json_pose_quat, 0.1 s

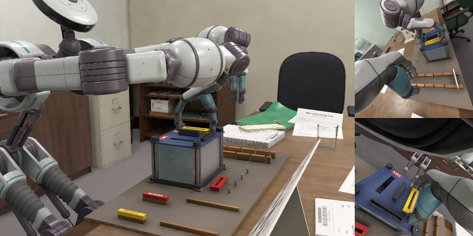R 658 38 913, 0 1 -100, -100 -7 0, 91, tips 19 3 153, 33 115 154, 8 113 155. L 709 306 969, 1 0 -100, -46 89 0, 30, tips 22 -33 153, 34 -84 154, 9 -83 154. Base. Camera 1177 -1154 1223, -43 88 -21, 90 44 -1
{"right": {"position": [0.658, 0.038, 0.913], "rotation": [0.004, -0.732, 0.681, 0.005], "gripper": 0.091, "thumb": [0.019, 0.003, 0.153], "index": [0.033, 0.115, 0.154], "middle": [0.008, 0.113, 0.155]}, "left": {"position": [0.709, 0.306, 0.969], "rotation": [0.005, -0.237, 0.971, -0.001], "gripper": 0.030, "thumb": [0.022, -0.033, 0.153], "index": [0.034, -0.084, 0.154], "middle": [0.009, -0.083, 0.154]}, "base": [0.000, 0.000, 0.000]}

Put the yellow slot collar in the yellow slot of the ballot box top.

{"right": {"gripper": 0.093, "thumb": [0.019, 0.002, 0.153], "index": [0.033, 0.116, 0.154], "middle": [0.008, 0.115, 0.155]}, "left": {"index": [0.034, -0.083, 0.154], "middle": [0.009, -0.084, 0.154]}}
